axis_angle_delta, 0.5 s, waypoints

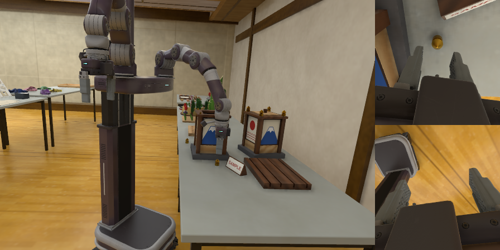R 239 -500 349, 0 0 -100, 0 -100 0, 94. L 514 -7 81, 0 1 -100, 35 -94 -1, 44. Base. Camera 846 -1058 443, -43 88 -22, 89 45 5

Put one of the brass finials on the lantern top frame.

right position: 0.0 0.0 0.0
left position: -0.1 0.1 -6.6; rotation: -0.50 -0.58 -0.64 0.8
